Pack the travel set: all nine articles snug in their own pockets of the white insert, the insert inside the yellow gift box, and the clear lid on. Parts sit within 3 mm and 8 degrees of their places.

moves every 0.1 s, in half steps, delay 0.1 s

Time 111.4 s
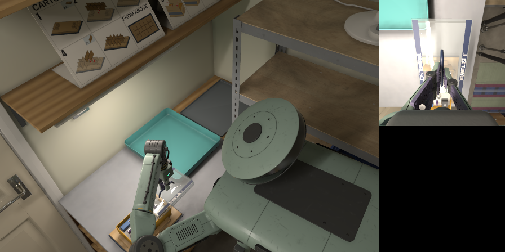C545 R445780443501600501575500434006e444738354

R421502432e549492452
R426502436e538500462
R439500447e523510475
R453502463
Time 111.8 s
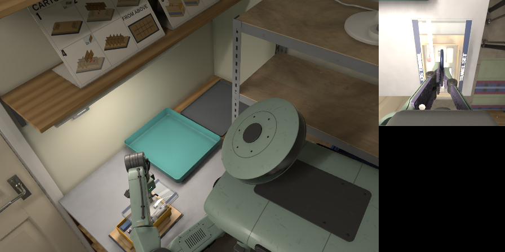C545 R429780429501600501575500434006e454737344

R470502475
R484500488500502500500
R494500495
hold
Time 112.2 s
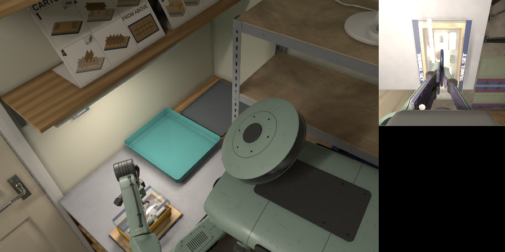C545 R422781423501600501575500433006e456740341

hold
R499500502
hold
R500500500
hold
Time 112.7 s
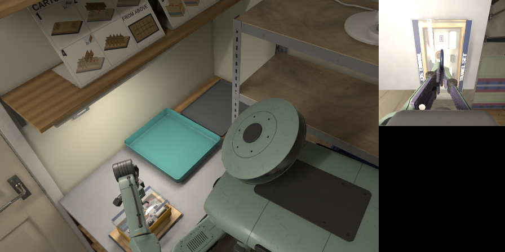C545 R421781423501600501574500433006e456740341

R500502500
R503510499497498501500
R504520497
R504524497
R501524498e502508496
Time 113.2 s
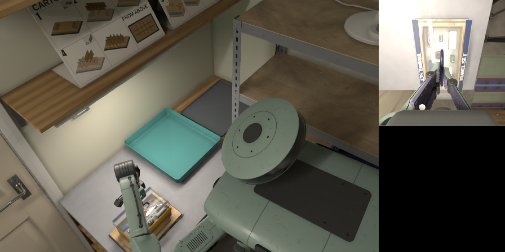C545 R422783422500600500575499434006e456741341

R501520498e504502497
R500518500
R500518500
R500518500
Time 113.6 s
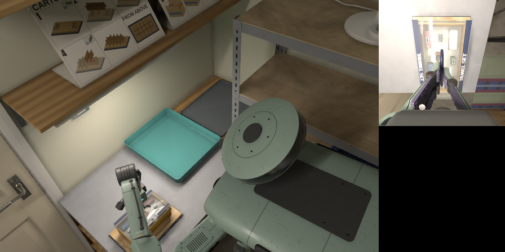C545 R422788422501600500575499434006e456743340

R500512500
hold
hold
hold
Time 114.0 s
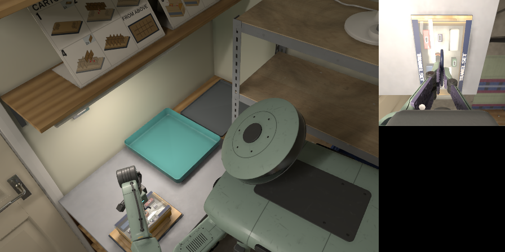C545 R422791422501600500575499434006e456744340

R500506500
R501512498
R500516500
R500512500
R500508500
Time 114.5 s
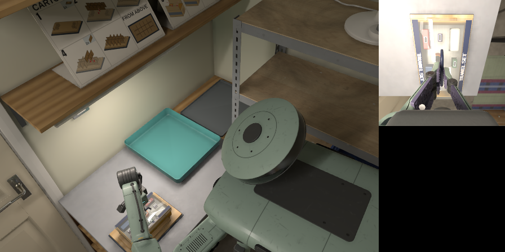C545 R422793422500600500575500434006e456745340

hold
hold
R502508501498500499516
hold
R500504500500500500500
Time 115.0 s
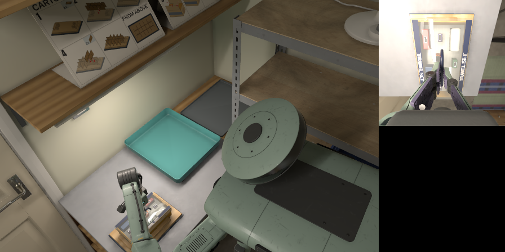C545 R422793422501600500575499434008e455746340

hold
hold
hold
R500488500500500500518
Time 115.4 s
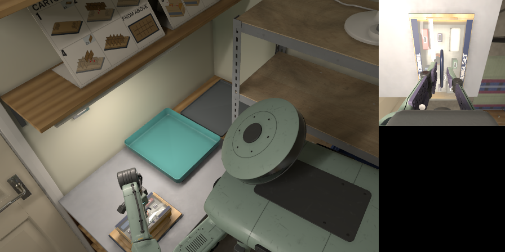C545 R422794422501600500575499434022e456746340

R500466500
R500444500500500500536e504466506
R500426500
R500420500500500500540
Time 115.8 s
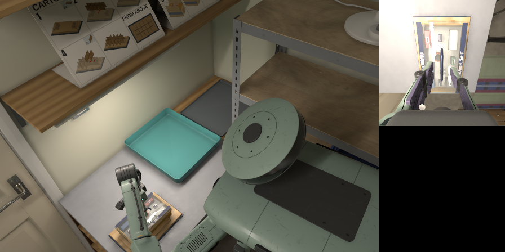C545 R422785422501600500575499434042e456743340

R499420502500500500533e500462513
R499432502e503462512
R502450501
R500470500
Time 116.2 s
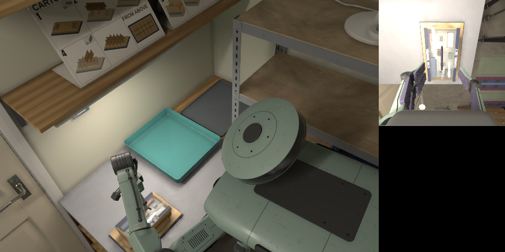C545 R422770422500600500575500434078e456734343

R500484500
R500494500
hold
hold
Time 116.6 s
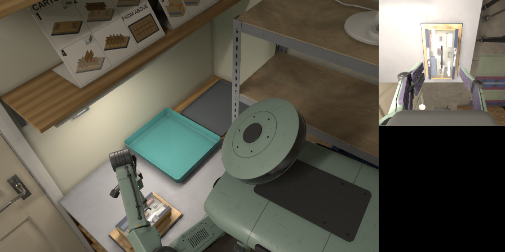C545 R422767422500600500575499434080e457732344

hold
hold
hold
hold
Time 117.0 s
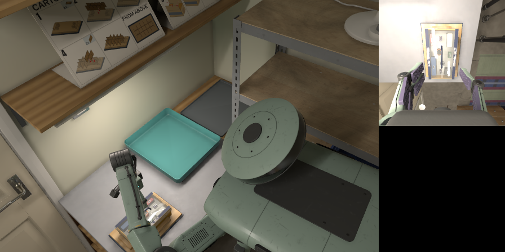C545 R422767422501600500575499434080e457732344

hold
hold
hold
hold
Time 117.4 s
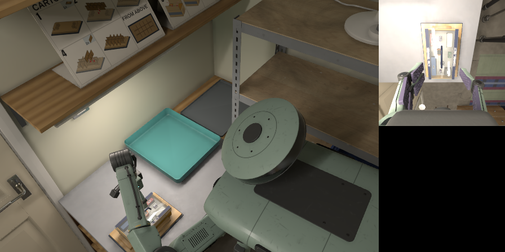C545 R422767422501600500575499434080e457732344

done
